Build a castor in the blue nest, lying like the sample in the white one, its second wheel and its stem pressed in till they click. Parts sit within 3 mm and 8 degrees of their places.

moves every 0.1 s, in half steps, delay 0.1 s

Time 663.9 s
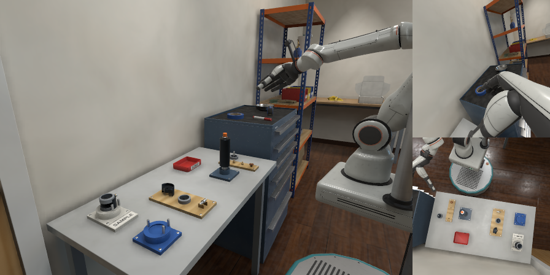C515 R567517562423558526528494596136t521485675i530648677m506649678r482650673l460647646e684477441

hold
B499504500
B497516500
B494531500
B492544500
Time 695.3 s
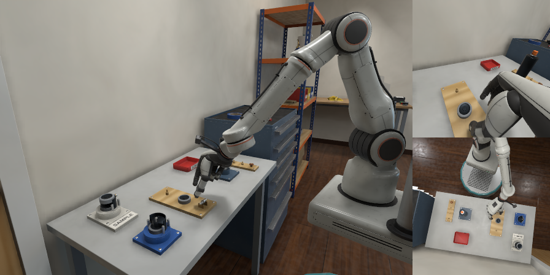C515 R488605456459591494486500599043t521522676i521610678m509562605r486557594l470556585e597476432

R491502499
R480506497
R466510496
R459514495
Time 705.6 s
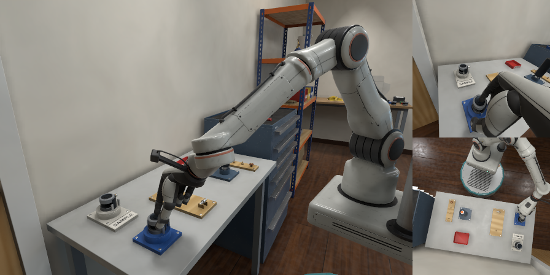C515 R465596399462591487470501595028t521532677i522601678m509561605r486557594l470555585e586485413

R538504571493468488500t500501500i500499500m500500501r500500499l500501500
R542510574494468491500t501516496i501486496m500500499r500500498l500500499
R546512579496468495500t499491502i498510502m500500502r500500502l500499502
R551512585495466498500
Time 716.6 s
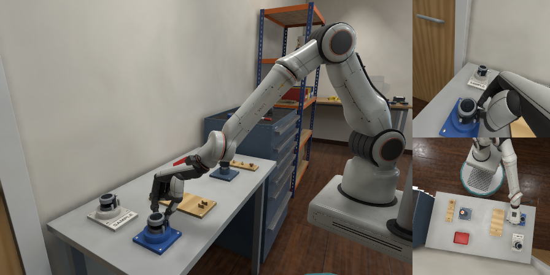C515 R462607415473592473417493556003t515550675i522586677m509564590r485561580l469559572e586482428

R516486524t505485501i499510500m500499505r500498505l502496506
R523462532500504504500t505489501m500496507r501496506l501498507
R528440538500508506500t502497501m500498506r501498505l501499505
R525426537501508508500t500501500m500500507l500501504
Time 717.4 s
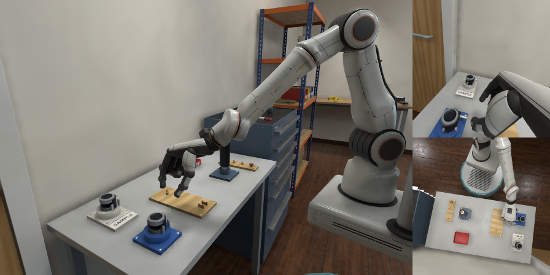C515 R469588426465590475422487561027t521532677i521601678m509561604r486556592l470555584e602473432

R507478508499502503500
R504490505r500500501
Rl501500500
hold
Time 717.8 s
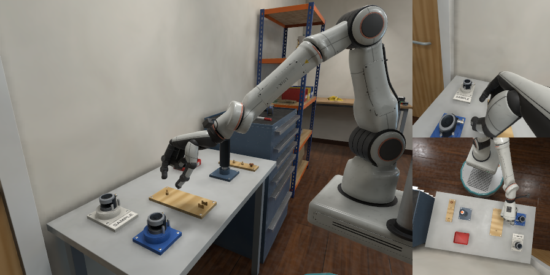C515 R470582428462589475423485563027t521532677i521601678m509562605r486557593l469556585e607472433

hold
hold
hold
hold
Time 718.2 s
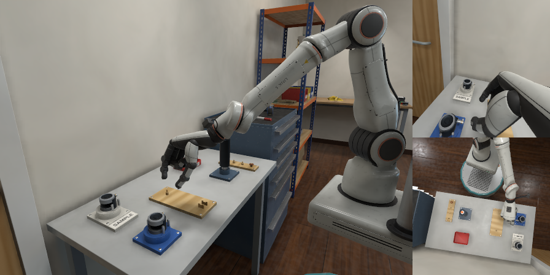C515 R470583428462589475423485563027t521532677i521601678m509562605r486557594l470556585e607472433

hold
hold
hold
hold
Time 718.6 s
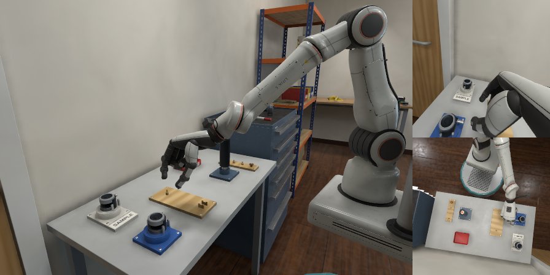C515 R470583428462589475423485563027t521532677i521601678m509562605r486557594l470556585e607472433

done
